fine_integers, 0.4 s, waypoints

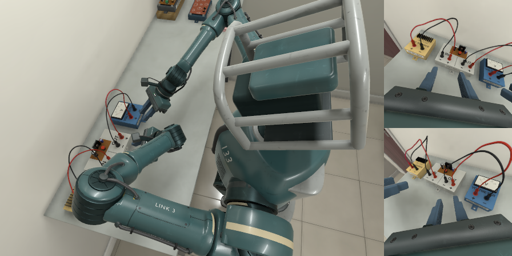R 470 -148 167, 57 48 -67, 64 -77 1, 26. L 447 15 174, 77 13 -63, 17 -99 0, 50. Base. Camera 121 282 909, 17 -48 -86, -97 -25 -5
46950,-14773,16652,-24820,-9048,-11134,2616,44676,1456,17449,-27603,-2323,-13176,4970,0,0,0

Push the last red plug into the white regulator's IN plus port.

done
